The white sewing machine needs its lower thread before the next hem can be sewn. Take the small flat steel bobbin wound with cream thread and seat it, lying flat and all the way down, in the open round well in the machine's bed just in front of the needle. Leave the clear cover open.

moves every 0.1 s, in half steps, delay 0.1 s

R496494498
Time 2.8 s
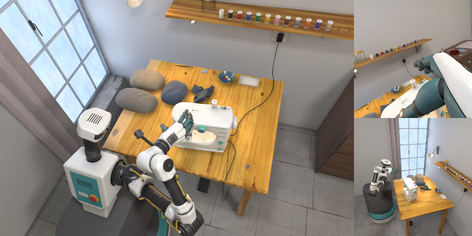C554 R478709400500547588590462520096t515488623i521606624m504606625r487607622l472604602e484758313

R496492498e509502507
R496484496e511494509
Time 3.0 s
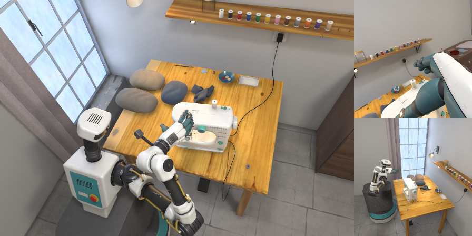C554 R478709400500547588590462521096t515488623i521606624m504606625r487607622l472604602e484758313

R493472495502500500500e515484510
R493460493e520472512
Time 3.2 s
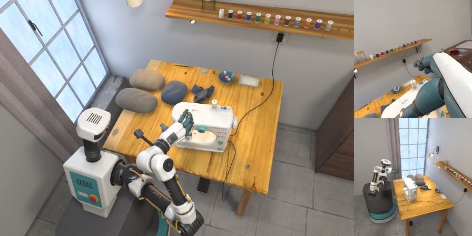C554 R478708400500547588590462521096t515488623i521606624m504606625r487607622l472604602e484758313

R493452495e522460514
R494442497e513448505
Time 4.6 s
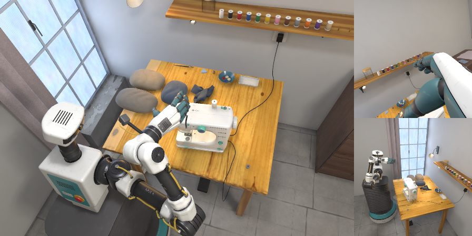C554 R475672393501542591589459518096t515488623i521606624m504606625r487607622l472604602e485724308

R485432476508500497500e501458492
R485438478e504462498
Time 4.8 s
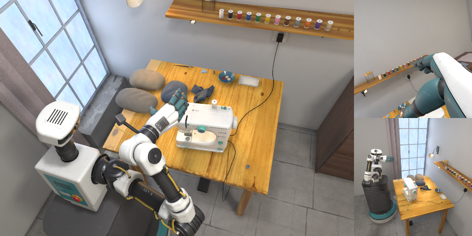C554 R474664389501539592589457517096t515488623i521606624m504606625r487607622l472604602e484718305

R488440479504500498500e506460501
R488436479506500497500e504458498
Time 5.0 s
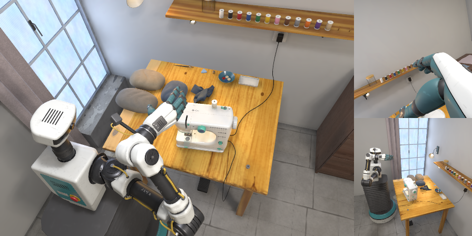C554 R473659387501538593589457517096t515488623i521606624m504606625r487607622l472604602e484714304

R488436481e502458496
R486436482506500499500e499456494
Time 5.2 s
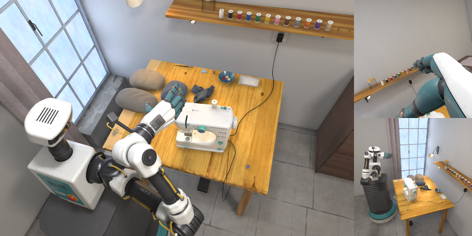C554 R472653385501536593588455516096t515488623i521606624m504606625r487607622l472604602e483709303

R488438481504500500500e504458500
R488438483504500498500e506458501
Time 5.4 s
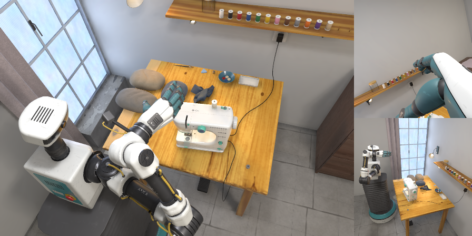C554 R471647382502534594588455515096t515488623i521606624m504606625r487607622l472604602e483705301

R488440485504500498500e506458503
R488442487e509460507
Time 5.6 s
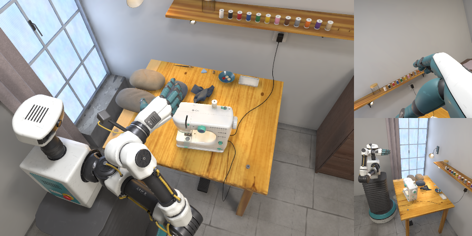C554 R471642381502533594588454514096t515488623i521606624m504606625r487607622l472604602e482701300

R491448489504500500500e567468607
R491458495e579466640
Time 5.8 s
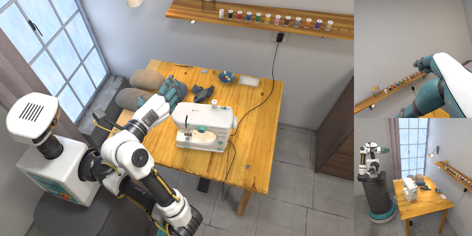C554 R470638379502532595588454514096t515488623i521606624m504606625r487607622l472604602e483699300

R492472503e559474612
R495486509e516486536
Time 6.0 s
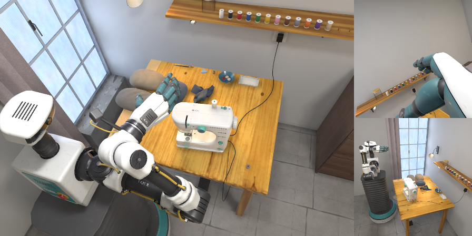C554 R470634378502531595588454514096t515488623i521606624m504606625r487607622l472604602e492694318

hold
hold
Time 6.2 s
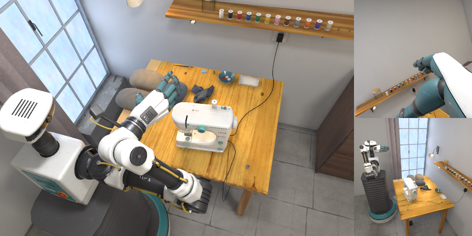C554 R470635379502532595588454514096t515488623i521606624m504606625r487607622l472604602e493694318

hold
Ri499500500m500491500r500498500
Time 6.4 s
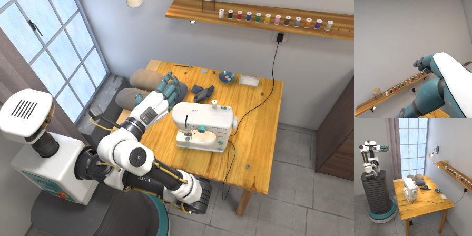C554 R470634378502531595588454514096t515488623i521606624m504606625r487607622l472604602e493694318

Ri497500500m500470494r500475500l501490505
Ri495500500m501447474r501445484l504460505
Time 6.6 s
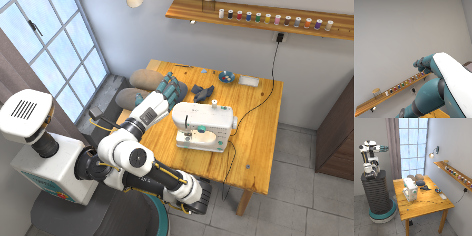C554 R470635378502531595588454514096t515488623i520606624m504594625r487600622l472602603e493694318

Ri495500500m502449453r502441459l507438483
Rm502470457r502462446l506448457
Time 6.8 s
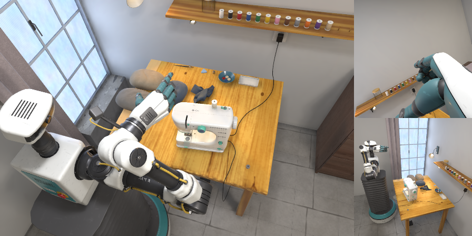C554 R470635378502531595588454514080t515488623i517605624m505562610r488564615l474577610e493694318

Rr502487462l503476456
Rl500498475
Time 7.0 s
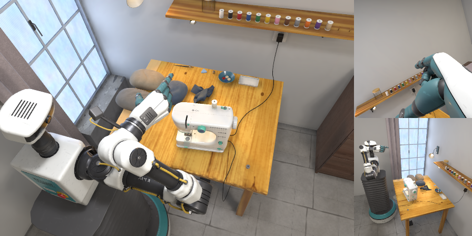C554 R470635378502531595588454514072t515488623i515605624m506544578r489540575l479538577e493694318

Rm500500498r500500496l500501491
Rl500500496
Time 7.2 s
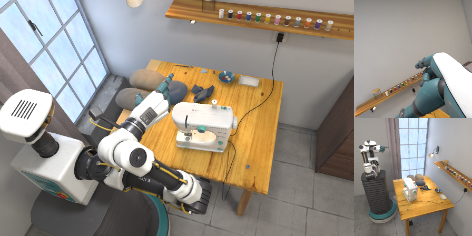C554 R470634378502531595588454514072t515488623i515605624m506543575r490540567l478539563e493694318

R493492505l501500498
R491492509502498500500
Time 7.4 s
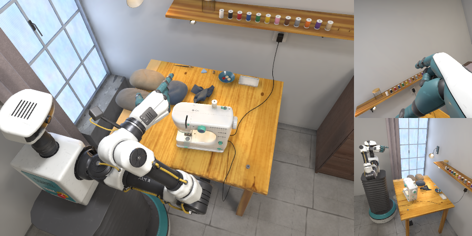C554 R470634378502531595588454514072t515488623i515605624m506544574r490540566l478539560e493694318

R487490514502496504500
R484488520505492505500l500500499
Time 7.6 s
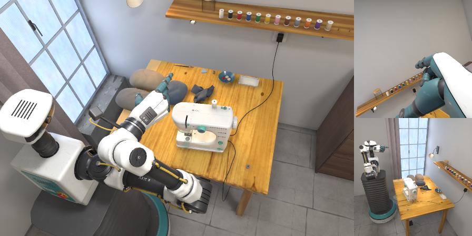C554 R470634379501531595588454514072t515488623i515605624m506544574r490540566l479539560e493694318

R479484527507486509500
R474482535509482511500
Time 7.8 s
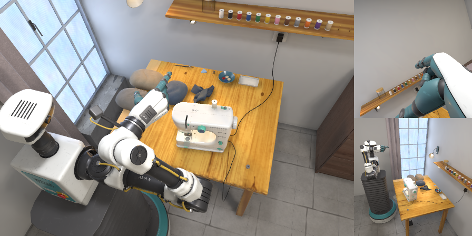C554 R468633381496528596588456516072t515488623i515605624m506544574r490540566l479539560e493694320

R468482538510478515500
R465480542510476517500
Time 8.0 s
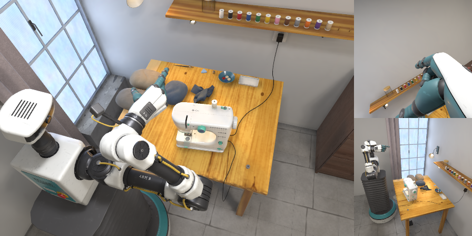C554 R465632384489525596589460521072t515488623i515605624m506544574r490540566l479539559e494694321

R459480545513472523500
R456478551513468527500
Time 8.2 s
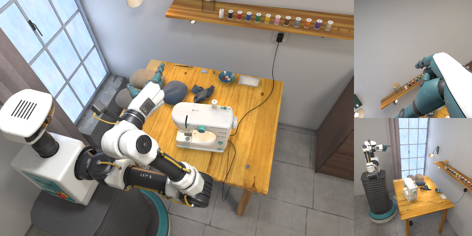C554 R462631388479520596589465528072t515488623i515605624m506544574r490540566l479539559e495693325

R450478552514464533500
R446476551514460537500
